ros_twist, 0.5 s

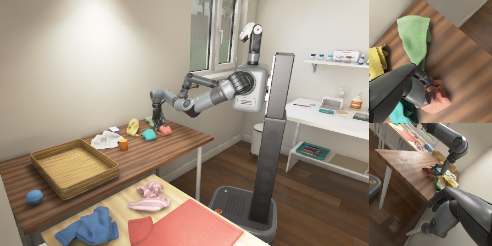R 584 -283 841, 0 1 -100, 22 98 1, 40, tips 17 18 124, 26 76 124, 6 75 125, -15 75 121. L 585 64 789, -62 29 -73, -66 32 68, 2, tips 17 -40 122, 25 -59 124, 6 -58 124, -13 -54 121. Base. Camera -83 1379 1378, 34 -87 -36, -93 -37 2

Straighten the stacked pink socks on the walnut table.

right_twist: {linear: {x: 0.000, y: 0.000, z: 0.000}, angular: {x: 0.00, y: 0.00, z: 0.00}}
right_gripper: {position: 0.040}
right_thumb: {thumb_x: 0.000, thumb_y: 0.000, thumb_z: 0.000}
right_index: {index_x: 0.000, index_y: 0.000, index_z: 0.000}
right_middle: {middle_x: 0.000, middle_y: 0.000, middle_z: 0.000}
right_ring: {ring_x: 0.000, ring_y: 0.000, ring_z: 0.000}
left_twist: {linear: {x: 0.021, y: -0.010, z: -0.025}, angular: {x: 0.07, y: 0.13, z: 0.00}}
left_gripper: {position: 0.000}
left_thumb: {thumb_x: 0.000, thumb_y: 0.000, thumb_z: 0.000}
left_index: {index_x: 0.000, index_y: 0.000, index_z: 0.000}
left_middle: {middle_x: 0.000, middle_y: 0.000, middle_z: 0.000}
left_ring: {ring_x: 0.000, ring_y: 0.002, ring_z: 0.000}
cmd_vel: {linear: {x: 0.000, y: 0.000}, angular: {z: 0.000}}
